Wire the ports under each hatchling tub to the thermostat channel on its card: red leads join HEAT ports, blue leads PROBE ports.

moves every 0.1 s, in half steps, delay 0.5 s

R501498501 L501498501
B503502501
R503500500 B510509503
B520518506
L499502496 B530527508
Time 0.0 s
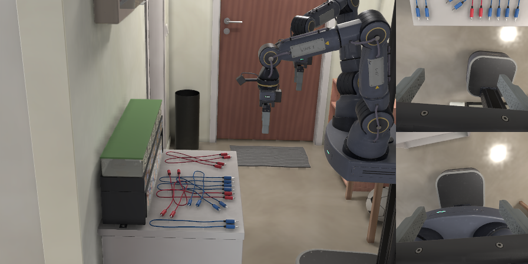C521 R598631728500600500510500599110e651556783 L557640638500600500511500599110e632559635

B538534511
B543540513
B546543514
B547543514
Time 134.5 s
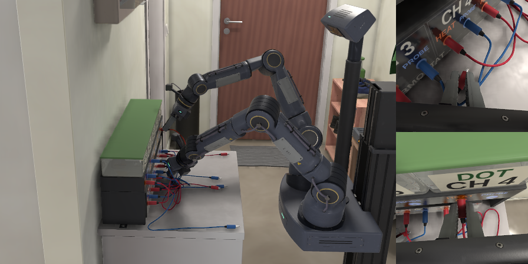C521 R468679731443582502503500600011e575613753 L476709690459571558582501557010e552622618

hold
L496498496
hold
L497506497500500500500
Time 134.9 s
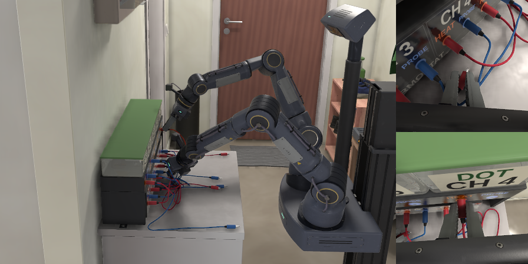C521 R468679731443582502503500600011e575613753 L476709690459571558582501557017e552622619

L497512497499500499500
L497512497497500497500
hold
hold
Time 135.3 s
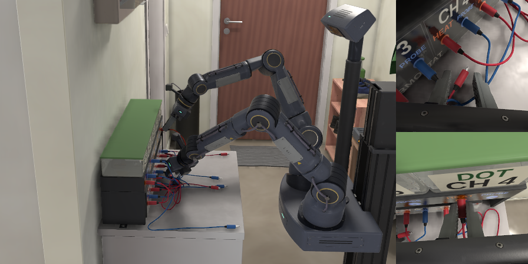C521 R468679731443582502503500600011e575613753 L477709690460571558582501557033e553622619

L501508499501500499491
L504508499
L504508499
hold
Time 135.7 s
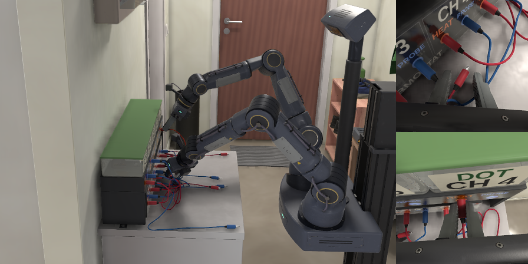C521 R468679731443582502503500600011e574613753 L477710690460572557582501557032e552622619

hold
hold
hold
L501500499500500500477
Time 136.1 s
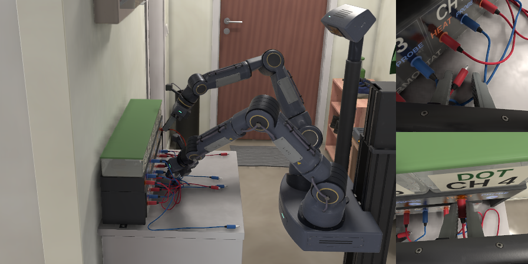C521 R468679731443582502503500600011e574613753 L477711690460572557582501557023e552623619

hold
hold
hold
hold
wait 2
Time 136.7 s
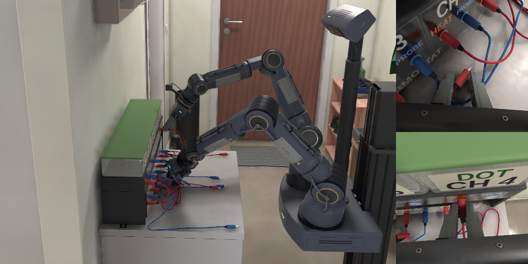C521 R468679731443582502503500600011e575613753 L477711690461572557582500557023e552623619

hold
R501498499500500500513
hold
hold
